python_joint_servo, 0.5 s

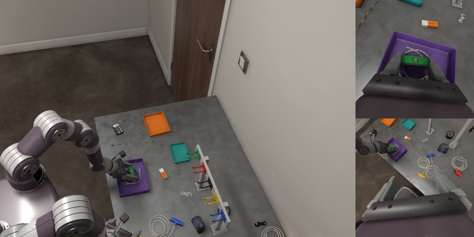R joints 0 2 47 129 133 41 2, 356 -82 322, 47 48 -74, 72 -70 0, 94. L joints 25 62 68 47 153 43 2, 480 309 41, 71 -1 -70, -1 -100 0, 64. Torso joints 899. Camera 269 -614 1616, 27 58 -77, 93 -35 7
right.servo_j([0.002, 0.039, 0.823, 2.255, 2.320, 0.718, 0.027])
right.gripper.move(0.094)
left.servo_j([0.438, 1.089, 1.184, 0.818, 2.663, 0.749, 0.039])
left.gripper.move(0.064)
torso.move(0.899)

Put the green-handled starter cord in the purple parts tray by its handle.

left.servo_j([0.439, 1.122, 1.171, 0.797, 2.661, 0.747, 0.040])
left.gripper.move(0.082)
